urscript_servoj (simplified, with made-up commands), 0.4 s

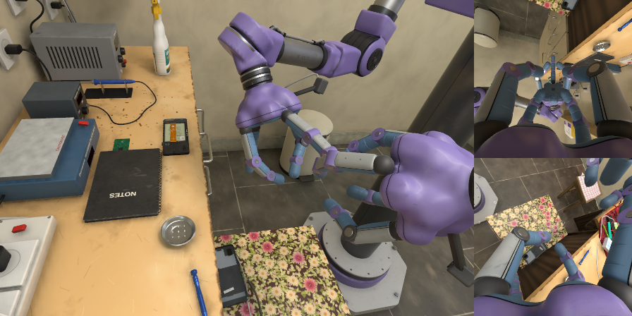R joints 20 -5 87 86 -128 58, 590 -40 871, 0 68 -73, 100 0 0, 17, tips 0 -18 176, 143 0 160, 0 18 176, -142 0 160. L joints 23 1 93 103 -136 -64, 588 66 952, 1 -74 -67, 71 48 -52, 58, tips 0 39 179, 39 0 179, 0 -39 179, -38 0 179. Camera 903 209 1264, -44 -58 -68, -84 54 8
right: servoj([0.3571, -0.0810, 1.5121, 1.4955, -2.2346, 1.0091])
right: rq_move(233)
right: set_thumb([0.000, -0.018, 0.176])
right: set_index([0.143, 0.000, 0.160])
right: set_middle([0.000, 0.018, 0.176])
right: set_ring([-0.142, 0.000, 0.160])
left: servoj([0.3974, 0.0140, 1.6307, 1.7906, -2.3754, -1.1134])
left: rq_move(180)
left: set_thumb([0.000, 0.039, 0.179])
left: set_index([0.039, 0.000, 0.179])
left: set_middle([0.000, -0.039, 0.179])
left: set_ring([-0.038, 0.000, 0.179])

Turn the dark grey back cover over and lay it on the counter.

right: servoj([0.2893, -0.0622, 1.4599, 1.2849, -1.9621, 0.8822])
right: rq_move(219)
right: set_thumb([0.000, -0.023, 0.179])
right: set_index([0.146, 0.000, 0.158])
right: set_middle([0.000, 0.024, 0.179])
right: set_ring([-0.146, 0.000, 0.157])
left: servoj([0.4266, 0.0852, 1.6492, 1.9182, -2.4310, -1.0302])
left: set_thumb([0.000, 0.038, 0.179])
left: set_middle([0.000, -0.038, 0.179])
